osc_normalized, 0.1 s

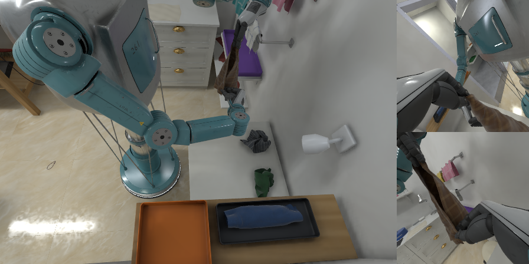R 414 81 425, -66 65 -39, 71 70 -4, 0, tips 14 39 125, 22 48 125, 4 47 126. L 419 141 610, -9 -24 -97, 35 90 -26, 0, tips 12 -42 125, 23 -48 125, 5 -52 126. Base. Camera 357 -536 1079, -2 51 -86, 98 17 8

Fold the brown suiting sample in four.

[0.000, 0.000, 0.000, 0.000, 0.000, 0.000, 1.00, 0.000, 0.000, 0.000, 0.000, 0.000, 0.000, 0.000, 0.000, 0.000, 0.000, 0.000, 0.000, 0.000, 0.000, 0.000, 1.00, 0.000, 0.000, 0.000, 0.000, 0.000, 0.000, 0.000, 0.000, 0.000, 0.000, 0.000, 0.000]
